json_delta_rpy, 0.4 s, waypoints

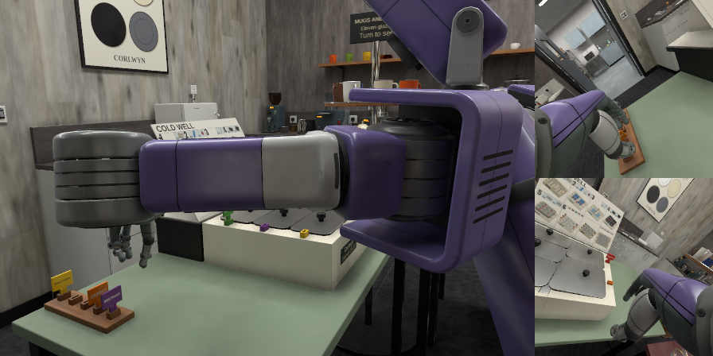R 434 -402 243, 17 -2 -99, 98 -9 17, 32, tips 16 15 124, 15 80 125, 6 44 75, -10 40 66. L 591 325 122, 11 4 -99, -92 -38 -12, 34, tips 15 -22 125, 24 -72 126, 6 -71 125, -10 -40 66. Base. Camera -158 569 426, 77 -61 -19, -63 -78 -2

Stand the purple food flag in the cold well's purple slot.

{"right": {"position": {"x": 0.2, "y": 0.1, "z": 0.2}, "thumb": {"thumb_x": 0.1, "thumb_y": 0.4, "thumb_z": 0.0}, "index": {"index_x": -0.1, "index_y": 0.1, "index_z": 0.0}, "middle": {"middle_x": 0.0, "middle_y": 0.0, "middle_z": -0.8}, "ring": {"ring_x": -0.1, "ring_y": 0.8, "ring_z": -0.7}}, "left": {"position": {"x": -7.1, "y": 54.3, "z": -19.4}, "rotation": {"roll": 0.1, "pitch": -0.1, "yaw": -0.7}, "grip": 0.35, "thumb": {"thumb_x": 0.1, "thumb_y": -0.5, "thumb_z": 0.0}, "index": {"index_x": 0.0, "index_y": -0.1, "index_z": 0.0}, "middle": {"middle_x": 0.0, "middle_y": 0.2, "middle_z": 0.0}, "ring": {"ring_x": -0.3, "ring_y": -0.2, "ring_z": -0.1}}, "base": {"forward": 0.1, "left": -0.1, "turn_left": 0.0}}
